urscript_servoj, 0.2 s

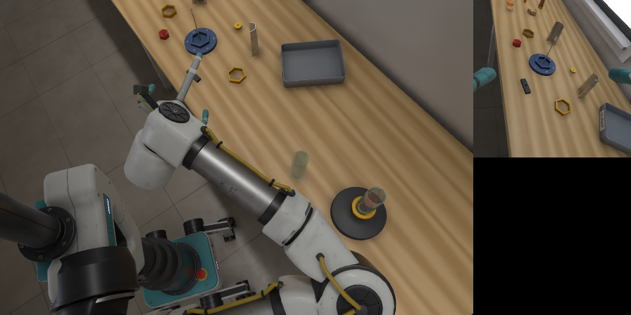R joints 101 6 -69 131 -120 68 -30, 281 294 261, 23 82 -52, 95 -30 -4, 147, tips 0 -80 200, 69 40 200, -69 40 200. Torso joints 263. Base. Camera 338 -185 881, 1 40 -92, 96 -28 -11
servoj([1.7569, 0.1125, -1.1965, 2.2918, -2.0922, 1.1923, -0.5234])
rq_move(41)
set_thumb([0.000, -0.080, 0.200])
set_index([0.069, 0.040, 0.200])
set_middle([-0.069, 0.040, 0.200])
set_torso([0.263])
set_base([0.000, 0.000, 0.0000])

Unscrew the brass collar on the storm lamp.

servoj([1.7610, 0.3035, -1.1855, 2.2535, -1.8699, 1.1546, -0.7322])
rq_move(69)
set_thumb([0.000, -0.069, 0.200])
set_index([0.060, 0.034, 0.200])
set_middle([-0.060, 0.034, 0.200])
set_base([0.000, 0.000, 0.0001])
